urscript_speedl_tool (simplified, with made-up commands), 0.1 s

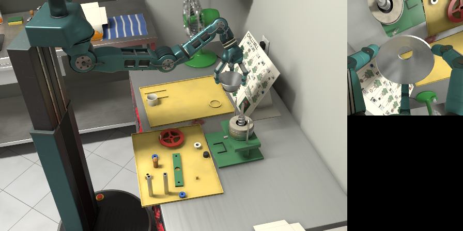R 209 1054 1501, 0 100 0, -77 0 64, 110, tips 0 -63 153, 55 32 153, -55 32 153. Base. Camera 1356, -3 64 77, 100 4 0

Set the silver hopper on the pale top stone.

speedl(in_tool([0.107, -0.178, -0.101, 0.00, 0.00, 0.00]), a=5)
rq_move(91)
set_thumb([0.000, 0.000, 0.000])
set_index([0.000, 0.000, 0.000])
set_middle([0.000, 0.000, 0.000])
set_base([0.000, 0.000, 0.00])
